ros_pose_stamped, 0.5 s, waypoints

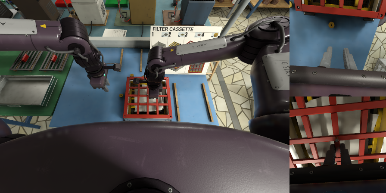R 395 -42 84, 0 0 -100, 100 -1 0, 12. L 398 199 182, 0 0 -100, -100 1 0, 26. Base. Camera 118 2 668, 42 0 -91, 1 -100 0
right_pose: {position: {x: 0.3951, y: -0.0422, z: 0.0841}, orientation: {x: 0.709, y: 0.705, z: -0.002, w: 0.001}}
right_gripper: {position: 0.0117}
left_pose: {position: {x: 0.3978, y: 0.1985, z: 0.1818}, orientation: {x: -0.705, y: 0.710, z: -0.001, w: 0.000}}
left_gripper: {position: 0.0258}
base: {forward: 0.0000, left: 0.0000, turn_left: 0.000}

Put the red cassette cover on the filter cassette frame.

right_pose: {position: {x: 0.3951, y: -0.0420, z: 0.0689}, orientation: {x: 0.709, y: 0.705, z: 0.000, w: -0.002}}
right_gripper: {position: 0.0000}
left_pose: {position: {x: 0.3974, y: 0.1986, z: 0.1819}, orientation: {x: -0.705, y: 0.710, z: 0.000, w: 0.001}}
base: {forward: 0.0000, left: 0.0002, turn_left: 0.000}
